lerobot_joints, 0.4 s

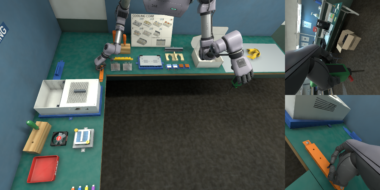R joints -36 17 91 -30 -43 88, 207 -452 27, 0 0 -100, 57 -82 0, 0, tips 15 36 108, 21 54 110, 5 44 67, -12 41 60, -27 39 54. L joints 21 21 122 -17 -109 -10, 452 469 459, -15 55 -82, -97 -25 0, 35, tips 16 -22 124, 23 -72 126, 5 -72 125, -13 -72 121, -32 -67 109. Torso joints 698. Base. Camera 1070 -18 1067, -55 -2 -84, -16 98 8
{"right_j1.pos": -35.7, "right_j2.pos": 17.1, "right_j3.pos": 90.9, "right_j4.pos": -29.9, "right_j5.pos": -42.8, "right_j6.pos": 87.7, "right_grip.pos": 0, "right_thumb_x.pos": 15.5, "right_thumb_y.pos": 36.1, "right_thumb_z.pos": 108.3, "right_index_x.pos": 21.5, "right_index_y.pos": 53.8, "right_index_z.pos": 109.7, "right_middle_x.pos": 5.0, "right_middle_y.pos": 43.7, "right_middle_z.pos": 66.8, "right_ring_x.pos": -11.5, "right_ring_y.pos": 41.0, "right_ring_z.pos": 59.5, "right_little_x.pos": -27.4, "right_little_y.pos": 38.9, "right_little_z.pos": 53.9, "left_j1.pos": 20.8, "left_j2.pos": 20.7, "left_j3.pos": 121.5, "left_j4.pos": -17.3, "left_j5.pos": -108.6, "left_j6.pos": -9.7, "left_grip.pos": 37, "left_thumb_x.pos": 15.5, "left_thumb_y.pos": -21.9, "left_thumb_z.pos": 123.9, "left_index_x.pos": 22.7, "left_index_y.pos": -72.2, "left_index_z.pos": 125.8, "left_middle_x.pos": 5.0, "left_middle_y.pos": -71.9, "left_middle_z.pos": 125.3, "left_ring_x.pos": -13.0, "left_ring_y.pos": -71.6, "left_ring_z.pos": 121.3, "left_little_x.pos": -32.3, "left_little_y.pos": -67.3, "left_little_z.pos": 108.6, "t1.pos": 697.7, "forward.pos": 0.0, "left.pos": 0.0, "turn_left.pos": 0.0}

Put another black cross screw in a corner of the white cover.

{"right_j1.pos": -38.5, "right_j2.pos": 17.6, "right_j3.pos": 94.7, "right_j4.pos": -29.7, "right_j5.pos": -44.3, "right_j6.pos": 87.9, "right_grip.pos": 0, "right_thumb_x.pos": 16.1, "right_thumb_y.pos": 39.8, "right_thumb_z.pos": 107.0, "right_index_x.pos": 21.5, "right_index_y.pos": 51.7, "right_index_z.pos": 107.5, "right_middle_x.pos": 5.0, "right_middle_y.pos": 43.8, "right_middle_z.pos": 66.1, "right_ring_x.pos": -11.5, "right_ring_y.pos": 41.9, "right_ring_z.pos": 58.6, "right_little_x.pos": -27.3, "right_little_y.pos": 39.3, "right_little_z.pos": 53.5, "left_j1.pos": 21.0, "left_j2.pos": 20.6, "left_j3.pos": 121.5, "left_j4.pos": -17.4, "left_j5.pos": -108.6, "left_j6.pos": -9.8, "left_grip.pos": 21, "left_thumb_x.pos": 22.0, "left_thumb_y.pos": -73.9, "left_thumb_z.pos": 95.9, "left_index_x.pos": 20.7, "left_index_y.pos": -42.0, "left_index_z.pos": 114.8, "left_middle_x.pos": 5.0, "left_middle_y.pos": -54.1, "left_middle_z.pos": 118.4, "left_ring_x.pos": -13.0, "left_ring_y.pos": -64.9, "left_ring_z.pos": 119.5, "left_little_x.pos": -36.5, "left_little_y.pos": -65.1, "left_little_z.pos": 109.1, "t1.pos": 697.8, "forward.pos": 0.2, "left.pos": -0.1, "turn_left.pos": 0.0}
